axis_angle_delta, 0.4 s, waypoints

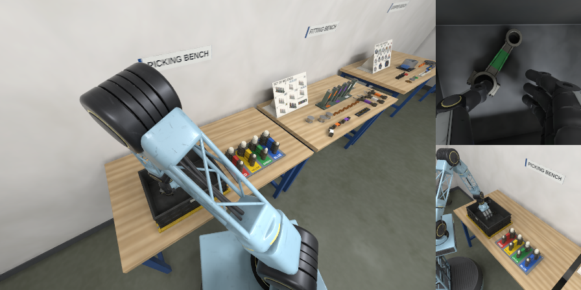R 500 358 816, 22 -6 -98, 28 -95 12, 65, tips 0 -46 176, 30 43 178, 0 42 178, -30 43 178. Base. Camera 19 192 1669, 67 -10 -73, -15 -99 0

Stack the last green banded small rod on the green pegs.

position: -2.6 -2.7 0.0; rotation: -0.77 0.56 0.30 0.2; gripper: 6.4; thumb: 0.0 0.1 0.0; index: 0.0 0.0 0.0; middle: 0.0 0.0 0.0; ring: 0.0 0.0 0.0
base: 0.0 0.0 0.0
